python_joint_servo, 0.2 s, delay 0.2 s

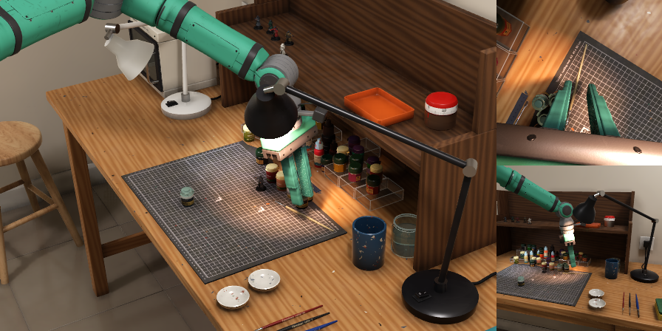R joints 12 94 118 84 81 52 20, 493 -523 815, -2 -18 -98, -92 38 -5, 26. Camera -922 -889 1752, 82 28 -51, 30 -95 -5
arm.servo_j([0.210, 1.649, 2.060, 1.470, 1.417, 0.909, 0.347])
arm.gripper.move(0.026)

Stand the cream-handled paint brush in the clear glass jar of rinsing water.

arm.servo_j([0.285, 1.632, 2.055, 1.397, 1.414, 0.948, 0.423])
